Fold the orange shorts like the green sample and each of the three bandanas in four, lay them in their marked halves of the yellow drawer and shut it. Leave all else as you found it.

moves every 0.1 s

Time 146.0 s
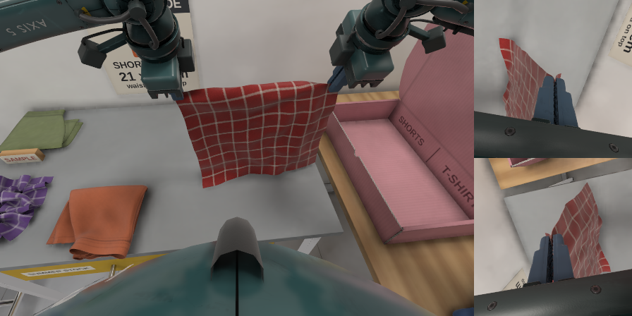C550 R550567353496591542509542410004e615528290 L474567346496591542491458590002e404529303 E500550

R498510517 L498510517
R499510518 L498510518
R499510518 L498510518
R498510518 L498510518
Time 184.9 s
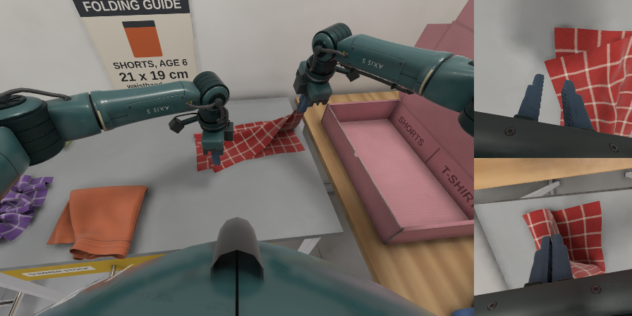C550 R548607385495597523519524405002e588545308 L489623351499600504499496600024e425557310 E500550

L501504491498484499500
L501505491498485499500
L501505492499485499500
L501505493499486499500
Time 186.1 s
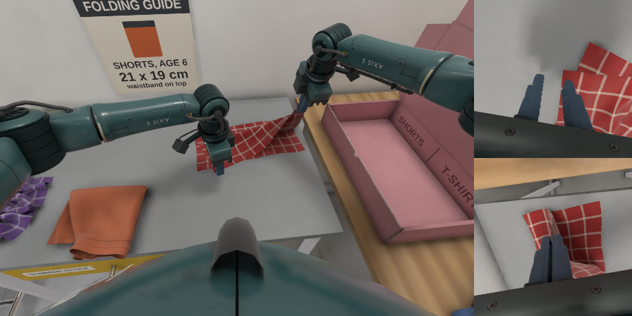C550 R548607385495597523519524405002e588545308 L490627346500600500465500594024e424560309 E500550

L501511502
L502513502499500499500
L502513502499500499500
L501510502499500500500
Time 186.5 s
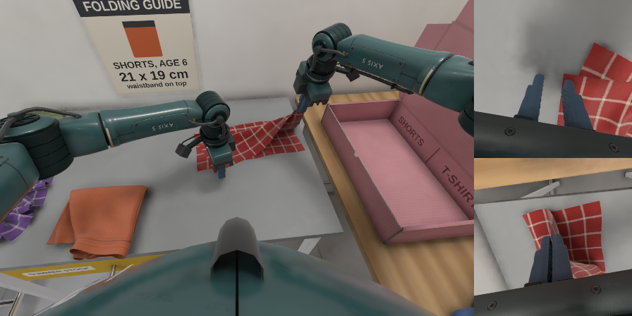C550 R548607385495597523519524405002e588545308 L490633347501600499465502594024e426563308 E500550

L501507501
hold
L500501500
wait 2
L500501500
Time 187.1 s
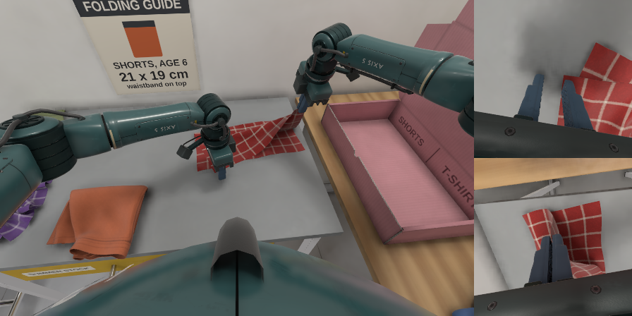C550 R548607385495597523519524405002e588545308 L490634347501600498465502594024e427564308 E500550

hold
L500501500
L500501500
L500502500
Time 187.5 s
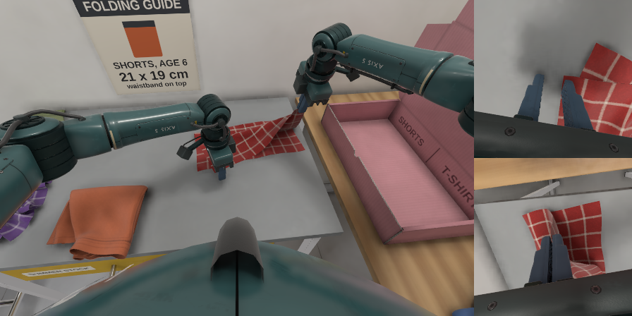C550 R548607385495597523519524405002e588545308 L490634347501600498465502594024e427564308 E500550

hold
L500502500
hold
hold
hold
L500501500
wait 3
R500502499 L499501500
R500505498501500501500 L498501499499501500500
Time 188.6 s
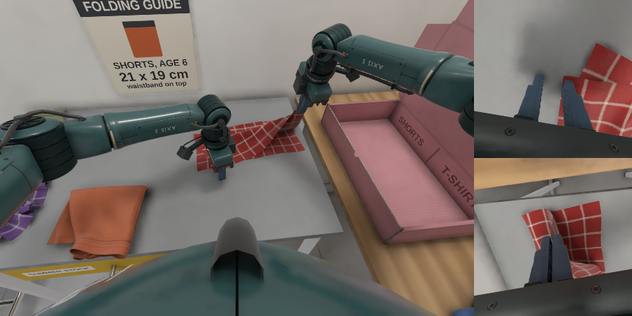C550 R547607385495597523519524405002e588545308 L490635347501600499465502594024e427564308 E500550

R501509497502500501500 L496501499
R501511496503500501500 L494501498500502500500
R500512495503500500500 L492501498500503500500
R500513495504500500500 L492501498500503500500
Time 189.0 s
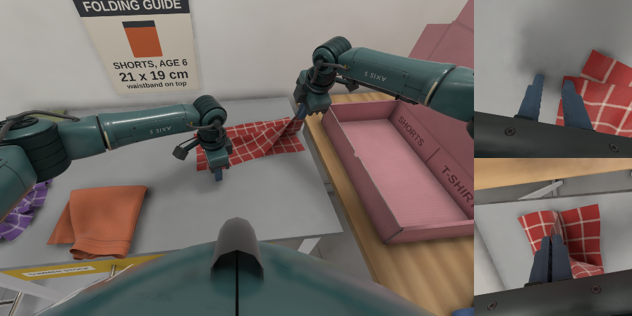C550 R548612383494596528519528406002e592547307 L488635346501600498468502595024e425564308 E500550

R500514494504500501500 L493501498500502500500
R501514494503500501500 L493501498500502500500
R501513495503500501500 L493501498499503500500
R500513495503500501500 L493501498499503500500
